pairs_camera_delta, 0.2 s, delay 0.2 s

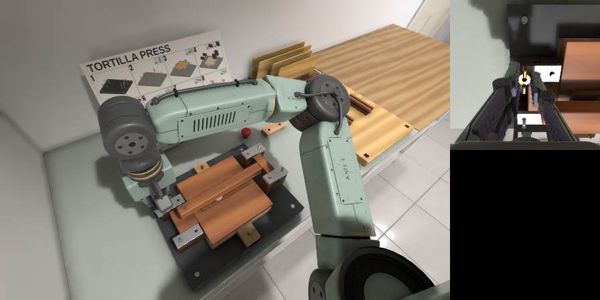R -147 123 502, -2 63 78, 83 -42 37, 13. Base. Camera 1444, 3 -63 -78

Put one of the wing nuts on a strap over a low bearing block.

position x=-1 y=+3 z=+4 rotation rx=-0.6 ry=+11.1 rz=+13.9 grip=-13 | base forward=+0 left=+0 turn_left=+0.0
